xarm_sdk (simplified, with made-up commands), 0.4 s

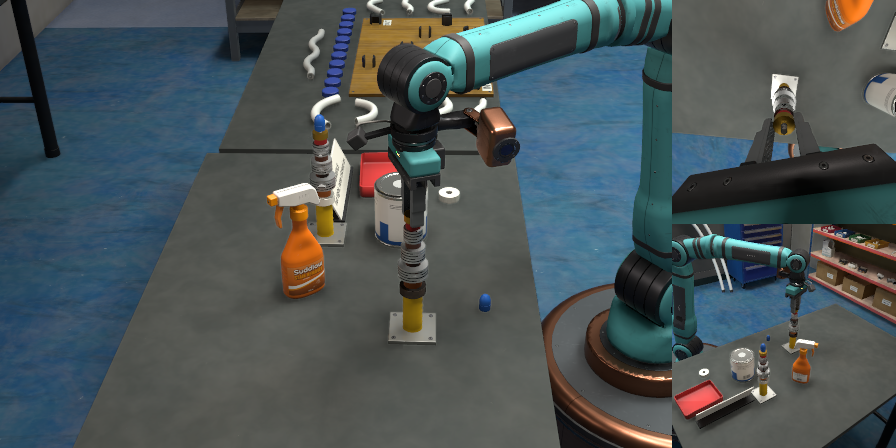R 645 240 231, 0 0 -100, 8 -100 0, 28. Camera 939 1421 967, -12 -84 -53, -99 17 -4
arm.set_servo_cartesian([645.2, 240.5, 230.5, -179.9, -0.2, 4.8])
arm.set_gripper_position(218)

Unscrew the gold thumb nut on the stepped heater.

arm.set_servo_cartesian([645.2, 240.5, 233.0, -180.0, 0.2, 5.8])
arm.set_gripper_position(311)
